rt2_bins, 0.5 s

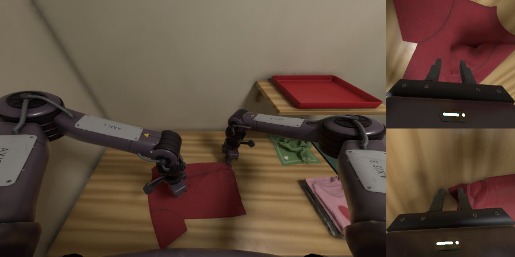R 515 -191 15, -7 0 -100, -100 1 7, 30. L 337 70 82, 0 0 -100, 86 51 0, 40. Base. Head 0 45. Camera 136 0 645, 70 0 -71, 0 -100 0

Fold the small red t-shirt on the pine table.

0 126 128 128 128 129 128 206 128 128 128 128 128 128 161 128 128 128 128 128
